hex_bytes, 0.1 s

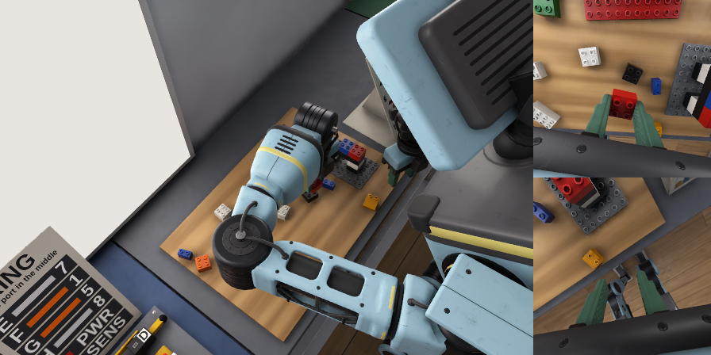R 264 904 592, 0 100 0, 86 0 51, 41. L 58 899 581, 1 100 -1, 73 0 69, 31. Base. Camera 1741, -5 83 55, 100 6 0

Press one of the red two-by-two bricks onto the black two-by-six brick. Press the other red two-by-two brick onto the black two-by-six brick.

800800800800800800A1A8669077D08058067C0FEB800800800
